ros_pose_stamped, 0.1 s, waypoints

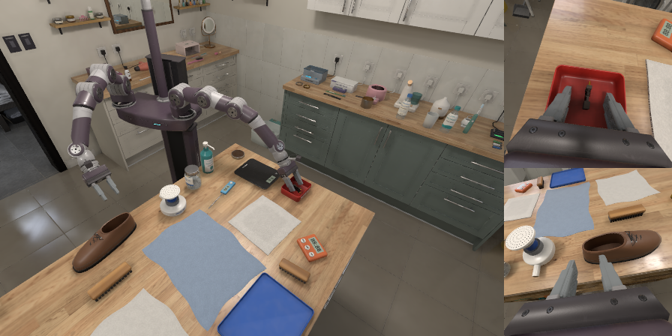R 615 123 150, 31 70 -64, 92 -40 1, 42. L 195 859 37, 30 59 -75, 89 -45 1, 60. Base. Camera 1187 881 960, -74 -19 -65, -28 96 3
right_pose: {position: {x: 0.6145, y: 0.1229, z: 0.1502}, orientation: {x: -0.756, y: -0.500, z: -0.355, w: 0.228}}
right_gripper: {position: 0.0417}
left_pose: {position: {x: 0.1955, y: 0.8589, z: 0.0373}, orientation: {x: -0.794, y: -0.492, z: -0.305, w: 0.185}}
left_gripper: {position: 0.0604}
base: {forward: 0.0000, left: 0.0000, turn_left: 0.000}

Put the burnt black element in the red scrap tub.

right_pose: {position: {x: 0.6142, y: 0.1226, z: 0.1504}, orientation: {x: -0.756, y: -0.500, z: -0.357, w: 0.228}}
left_pose: {position: {x: 0.1915, y: 0.8580, z: 0.0527}, orientation: {x: -0.793, y: -0.491, z: -0.308, w: 0.187}}
base: {forward: 0.0005, left: -0.0001, turn_left: 0.000}
